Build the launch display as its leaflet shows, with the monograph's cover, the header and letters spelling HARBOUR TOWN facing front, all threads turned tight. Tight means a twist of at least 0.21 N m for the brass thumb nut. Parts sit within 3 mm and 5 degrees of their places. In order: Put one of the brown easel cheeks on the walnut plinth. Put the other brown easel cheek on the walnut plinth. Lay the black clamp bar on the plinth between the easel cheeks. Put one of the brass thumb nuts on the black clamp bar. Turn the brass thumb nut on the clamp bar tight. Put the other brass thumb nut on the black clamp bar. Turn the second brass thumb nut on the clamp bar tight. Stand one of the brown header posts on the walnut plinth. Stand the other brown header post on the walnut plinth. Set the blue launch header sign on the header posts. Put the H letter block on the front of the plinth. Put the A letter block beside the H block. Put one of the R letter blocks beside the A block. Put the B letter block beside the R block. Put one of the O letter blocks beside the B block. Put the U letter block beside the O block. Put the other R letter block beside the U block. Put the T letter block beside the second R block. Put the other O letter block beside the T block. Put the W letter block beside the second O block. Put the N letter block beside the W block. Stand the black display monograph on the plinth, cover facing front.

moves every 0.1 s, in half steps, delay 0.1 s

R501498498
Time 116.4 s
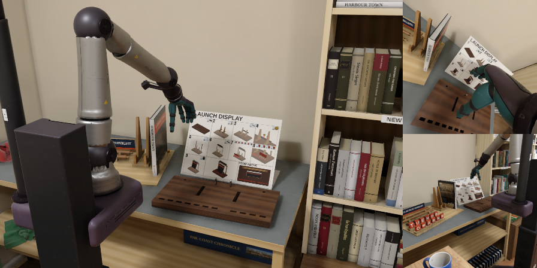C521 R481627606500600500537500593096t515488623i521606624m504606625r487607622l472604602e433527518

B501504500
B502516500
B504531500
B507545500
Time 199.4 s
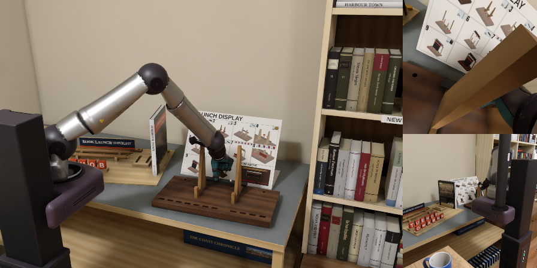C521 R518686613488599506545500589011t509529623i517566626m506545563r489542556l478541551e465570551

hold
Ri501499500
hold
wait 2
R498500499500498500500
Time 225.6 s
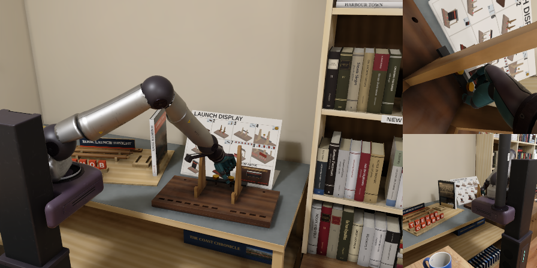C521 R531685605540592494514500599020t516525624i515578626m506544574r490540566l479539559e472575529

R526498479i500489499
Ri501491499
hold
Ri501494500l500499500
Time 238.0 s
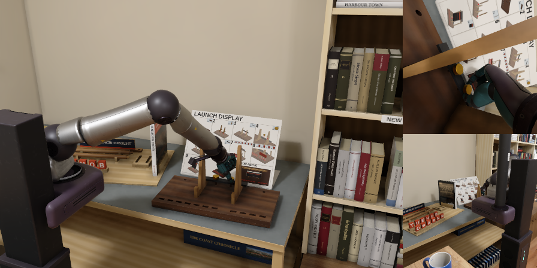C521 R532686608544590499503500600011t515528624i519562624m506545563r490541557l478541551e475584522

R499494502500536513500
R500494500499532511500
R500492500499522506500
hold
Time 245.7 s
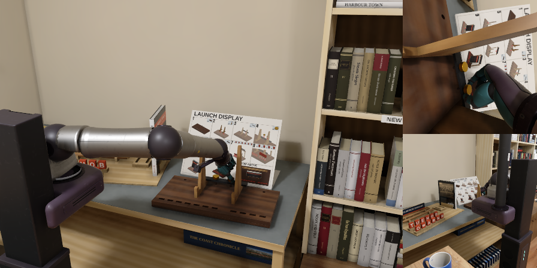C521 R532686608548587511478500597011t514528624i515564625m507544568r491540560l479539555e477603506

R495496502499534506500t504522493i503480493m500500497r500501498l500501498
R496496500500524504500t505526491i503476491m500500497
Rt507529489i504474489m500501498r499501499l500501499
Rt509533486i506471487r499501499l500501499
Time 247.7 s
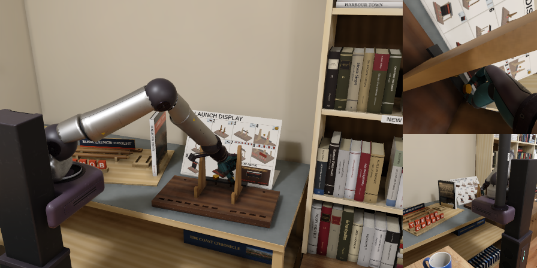C521 R533686608538592494518499598009t511530624i515563625m507545563r490543556l478542551e473577531

hold
Rt515535483
R491496500498508504500
R493496501500518509500
R493494501502522510500
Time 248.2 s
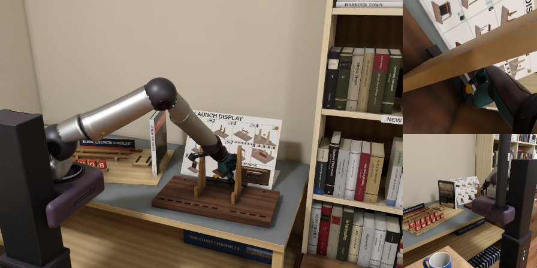C521 R533686608537592493520499598008t511530623i515563625m507545563r490543556l478542551e473577532

R493494501501518507500
R490496502t516535483i506470486
Rt505531485i506468484
hold
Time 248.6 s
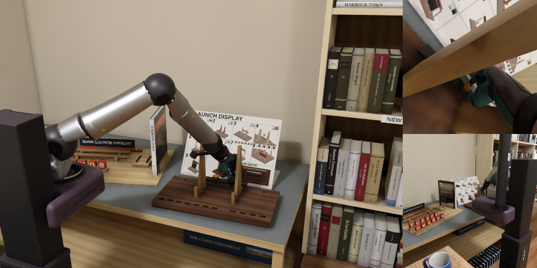C521 R535686607534594490529500596003t516534622i516561624m507545563r490543556l478542551e471574537

hold
R481494507t505522491i504476489
R480494506t507504500i501493498
R477496502t506487505i499504501
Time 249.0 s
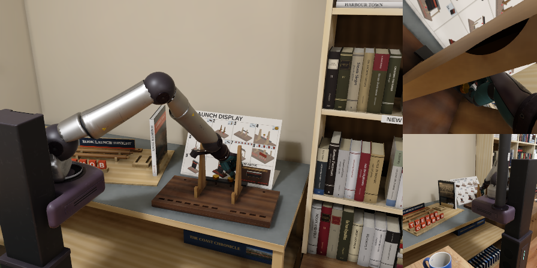C521 R535686608534594490530499595000t509550616i519559624m507545563r490543556l478542551e471574538

Rt504480507i497505500
Rt505481505i498507500
Rt508480505i498508500m500499505r500498504l500498504
Rt511482504i498507500m500498507l500499503
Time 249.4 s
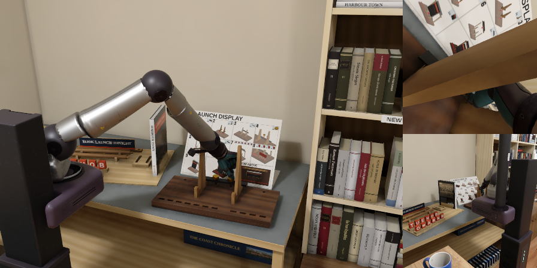C521 R533684608534594490529499596005t508535621i516566625m507545563r490543556l478542551e470573539

Rt512481504i499503500m500498508r500498507l501498506
Rt513482503m499500506r500499504
Rt511485502m499500502r500500504l500500503
R493488501t499501500m500500502r500500502l500500502
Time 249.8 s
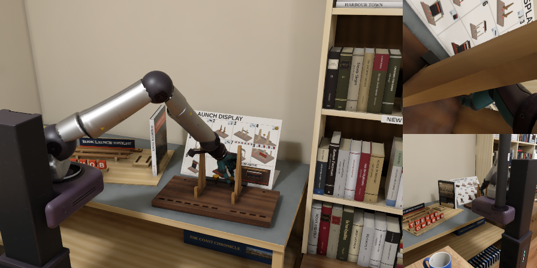C521 R533686608533594490529500596025t520516625i515571625m506543572r490541563l479539557e470573538

R486464502t495507500m500501502r500500502l500500502
R475436506t494509500m500501502r500500502
R465414508
R461402512r500499501
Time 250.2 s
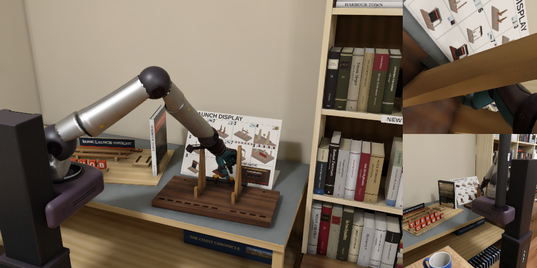C521 R530679609533594490529500596020t516522625i515571625m506543574r490541565l478539559e468570538

R461400512501500503500e463442471
R464414511e468456469
R472432509e477468474
R480456506e483478485
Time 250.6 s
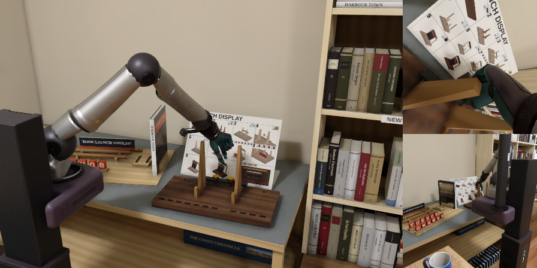C521 R524664611532594491529500596019t515523625i515571625m506543574r490540566l478539559e461559535

R489476504e492488494
Re497496496
hold
hold
hold
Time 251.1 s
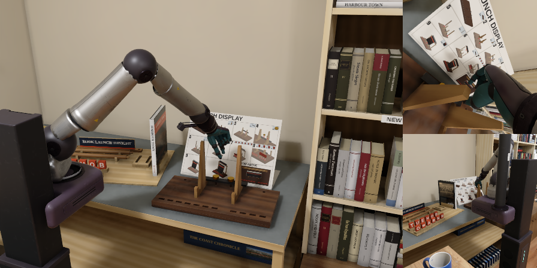C521 R523660612532594490529500596019t515523625i515571625m506543574r490540566l478539559e459556533

Rt500499500i500502501m500500501
Rt500492501i501509502m499501510
Rt500479501i502521502m498514535
Rt500471499i505528499m498537547
Rt500473497i507524497m499557538
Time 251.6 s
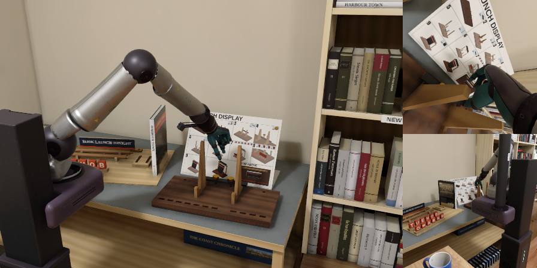C521 R523660612532594490529500596042t515510626i516586627m505548598r490540566l478539559e459556533

Ri507515497m502544517
Rm502526502
Rm502512500
hold
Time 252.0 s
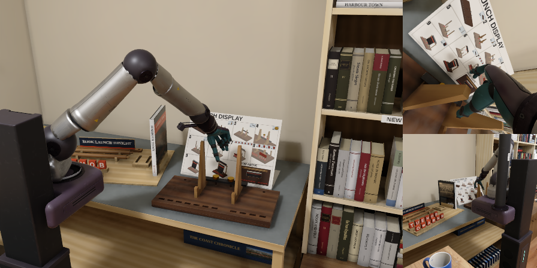C521 R523660612532594490529500596096t515488623i524606624m506600625r490540566l478539559e459556533

hold
R492482503503498499500t500517502i500488502m500489500
R485462508i500488501
R478436514503498499500t500515501i500487501m500489500
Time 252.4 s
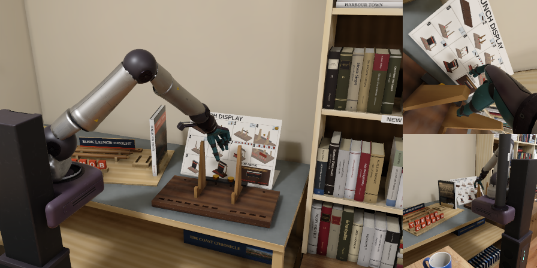C521 R522659612532594491529499596088t515496624i524599626m506600626r490540566l478539559e459556532

R469418518503498499500t500510500i500490500m500489500
R458402527506498501500t500510500i500489500m500488500
R448390535507496503500t500513500i500490500m500488500
R439388544510494507500t500511500i500490500m500488500
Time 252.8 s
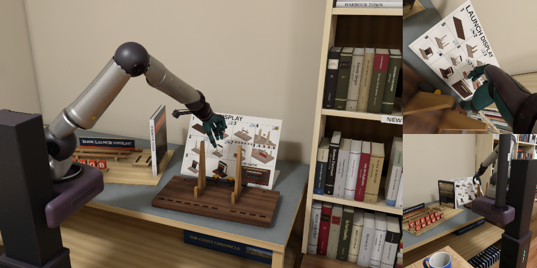C521 R517645616532594494528497596058t515511625i524585626m506585626r490540566l478539559e454551530

R431396556514492509500t500509500i500489500m500488500
R427416569518490513500t500498499i500499499m500499499
R423436581522488515500t501509498i500494499m500494498r500500499l500500499
R418456587523488518500t500503500i500495500m500496500r499500500l501500500
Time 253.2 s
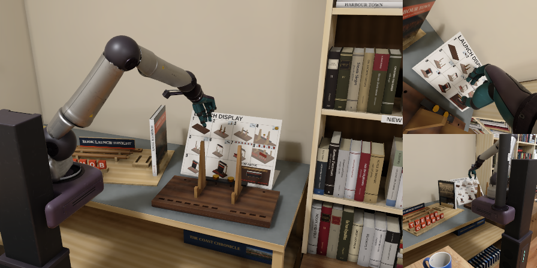C521 R506629626527596503523490597042t515519624i524576625m506575625r490540566l478539559e449546526

R410470590521488517500t501511498i499492499m500493499r500500499l500500499
R399480587519488516500t502522493i499487497m499488496r500500498l500500498
R390486582515488514500t500505499i500497499m500497499r500501500l500500501
R386490576512490512500t499492502i501503501m500503502r500500501
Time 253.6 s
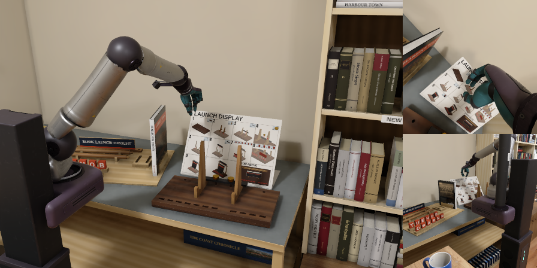C521 R490624642517597516518481597013t517537621i523564623m506564622r490540564l478539558e450547528

R381492572508492511500r500500502
R379494566506492510500
R377498563505494509500
R376502560503494508500
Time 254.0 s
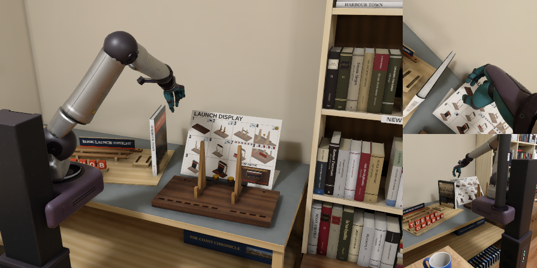C521 R470623654510597521514477596030t515524624i524570625m506570625r490540566l479539560e446544536

R374506559501494507500
R374514559
R377522558500496504500
R379532557497496505500
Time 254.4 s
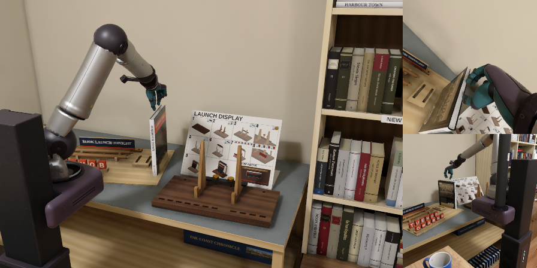C521 R449625665506597522512478597031t515524624i524570625m506570625r490540566l479539560e437540547

R382540556496496505500
R385550556494498504500
R387558555495498502500
R390564554495500502500
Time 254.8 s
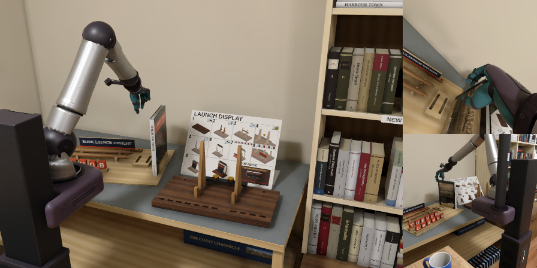C521 R429632675503598519511481597031t515524624i524570625m506570625r490540566l479539560e425539561

R393570551493500501500
R398574551492500503500
R401580550490500502500e423546587
R403584549491500500500e424554584
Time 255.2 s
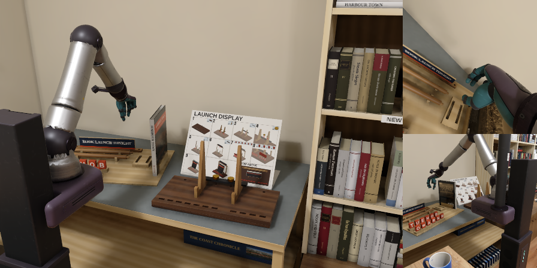C521 R411645684501599515511485598031t515524624i524570625m506570625r490540566l479539560e410543577

R404588547491500500500e423562581
R407590546491502500500
R409592545489502499500
R409592545489502499500
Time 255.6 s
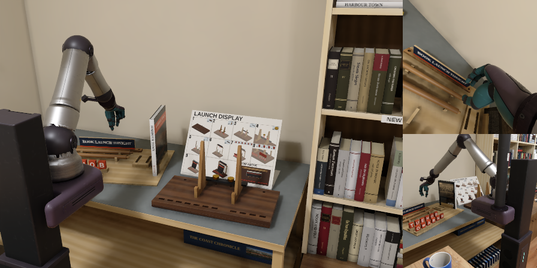C521 R395660692501600508512492599031t515524624i524570625m506570625r490540566l479539560e398553590

R412594544491500500500
R418596541493500501500
R431596533493500501500
R451586523
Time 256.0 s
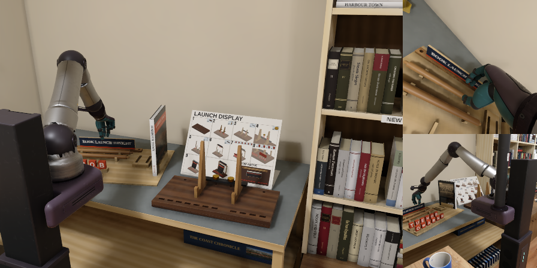C521 R380676700501600502512498599031t515524624i524570625m506570625r490540566l479539560e387567601

R472570511
R489544504
hold
hold
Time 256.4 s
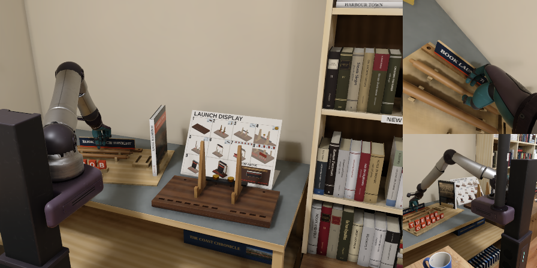C521 R375688702500600501512499599031t515524624i524570625m506570625r490540566l479539560e382578607

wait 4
R504496495
hold
hold
hold
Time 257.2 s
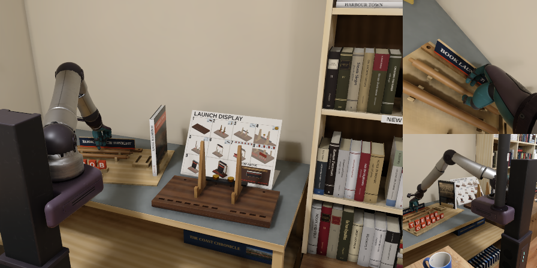C521 R375688702500600501512499599031t515524624i524570625m506570625r490540566l479539560e382578607

hold
R501514498497502501500t500505500i500496500m500495500
R501530498
R503538499i500496500m500495500
R503534499500502500500t500504500i500496500m500495500
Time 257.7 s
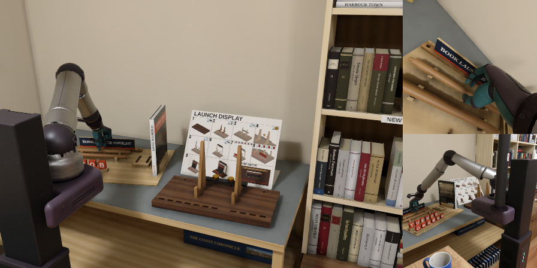C521 R376690702500600500513500599025t515527624i524567625m506566626r490540566l479539560e382580608

R502520496i500496500m500495500
Rt500503500i500496500m500494500
Rt500498500i500496500m500499499
Ri500495500m500500499
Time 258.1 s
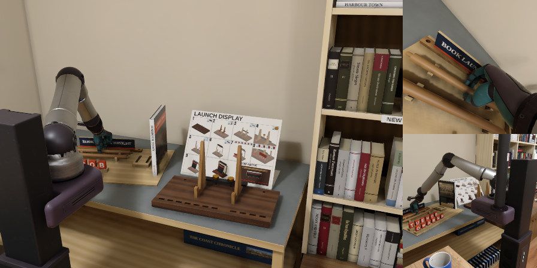C521 R376694702500600500514500599018t515529624i524563625m506562626r490540566l479539560e381583609

Rt500502500i499500500m500498499
Rt501511497i499497498m500493498r500500499l500500499
Rt502520495i498493497m500490497r500500497l501500497
R501494498t502523492i498489496m499488495
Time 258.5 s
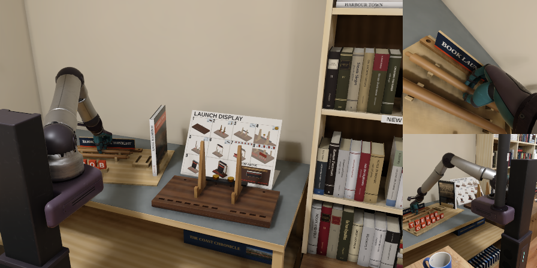C521 R376695702500600500514500599016t515530624i524561625m506561625r490540566l478539559e381583609

R501474498m499488495r500500497
R501448498m499487494r500500497l501500497
R503416495
R505392489r500500497
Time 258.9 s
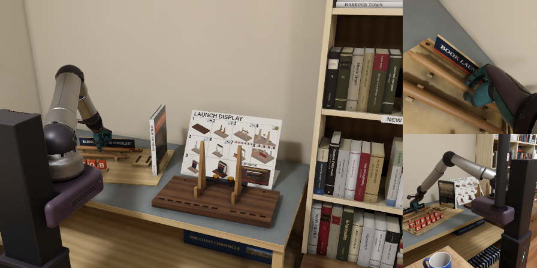C521 R376690702500600500514500599014t515531624i523561625m506560625r490540562l479539556e381581608

R512374484502500501500r500500497l500500498e537416460
R521366475e541410451
R529366463501502503500r500501497l500500498
R536370453501502503500
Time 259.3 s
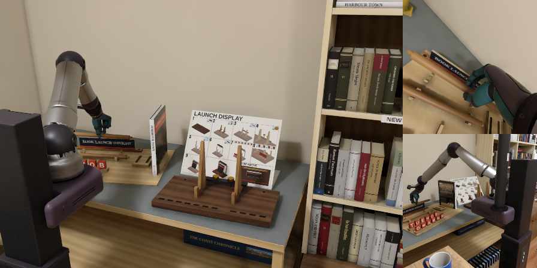C521 R378669700500600501514499599014t515531624i523561625m507560625r490540559l479539553e386567602

R542376445503502504500
R549378439504502502500i499490497r499501499l500501499
R554384435503504504500
R556388429503504504500
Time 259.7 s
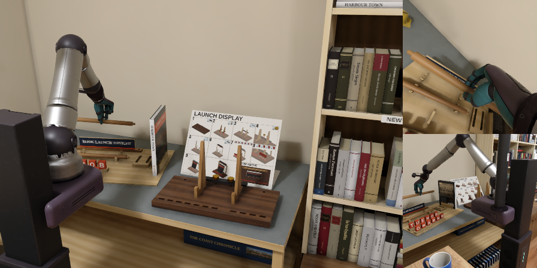C521 R385649691498600503515498599014t515531624i523560625m507560625r490541557l479540552e392552589

R558392426503504504500t501522492r500502499l500501499
R560394422503504504500
R562398421505504504500
R566402418505504504500
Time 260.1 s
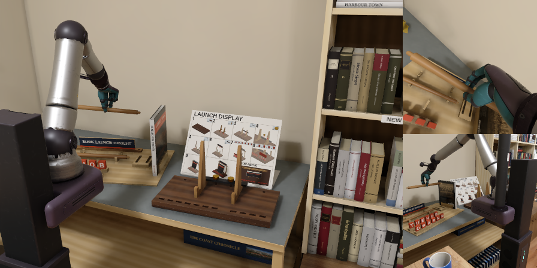C521 R394631679496600505518496598014t515531624i524560625m507560625r490543556l478541551e399539573

R571406417505504504500
R577410417506506505500
R584416418507508508500
R584426423509510509500
